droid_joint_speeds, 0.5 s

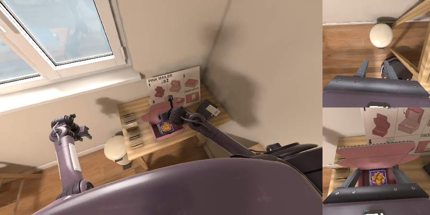R joints -2 34 -29 119 -19 -65 55, 479 -137 196, 60 8 -79, 12 -99 0, 96. L joints 13 6 23 75 -9 -90 -14, 494 393 75, -1 0 -100, 0 -100 0, 45. Torso joints 852. Base. Head -14 55. Camera 125 -17 793, 56 -14 -82, -24 -97 0

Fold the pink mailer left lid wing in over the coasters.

[0.36, 0.10, -0.23, 0.08, 0.37, 0.02, -0.10, 0.21, 0.00, 0.00, 0.00, 0.00, 0.00, 0.00, 0.00, 0.59, 0.000, 0.000, 0.000, 0.000, 0.00, 0.00]
